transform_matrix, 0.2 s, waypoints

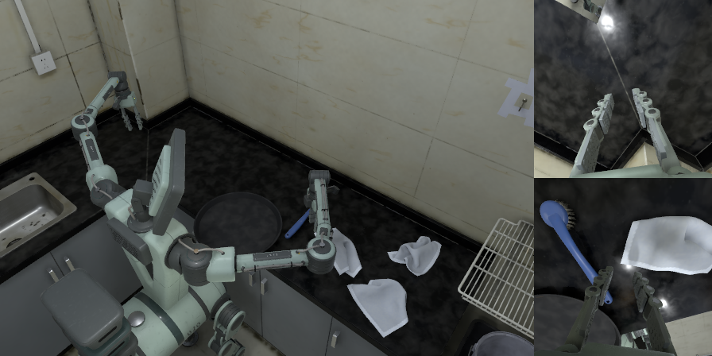R 609 -258 787, 0 0 -100, -56 -83 0, 38. L 488 690 888, 0 -13 -99, -64 76 -10, 37. Camera -326 -827 2027, 56 48 -68, 65 -76 -1
right matrix: 0.830 -0.558 0.001 0.609 -0.558 -0.830 0.002 -0.258 0.000 -0.002 -1.000 0.787; gripper: 0.038
left matrix: -0.766 -0.643 0.002 0.488 -0.637 0.759 -0.135 0.690 0.085 -0.104 -0.991 0.888; gripper: 0.037

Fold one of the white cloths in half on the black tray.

right matrix: 0.826 -0.564 0.005 0.615 -0.564 -0.826 0.002 -0.263 0.003 -0.005 -1.000 0.770
left matrix: -0.771 -0.637 0.001 0.489 -0.631 0.763 -0.139 0.689 0.088 -0.108 -0.990 0.889
